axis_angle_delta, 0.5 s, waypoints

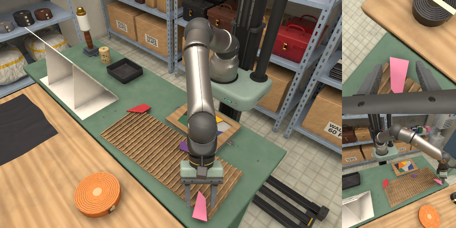R 692 383 833, 34 33 -88, 69 -72 0, 57. Base. Camera 959 547 1481, -50 -51 -70, -70 71 -2

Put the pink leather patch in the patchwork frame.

position: 1.5 1.5 -4.3; rotation: 0.00 -0.01 -1.00 1.9
base: 0.0 0.0 0.0
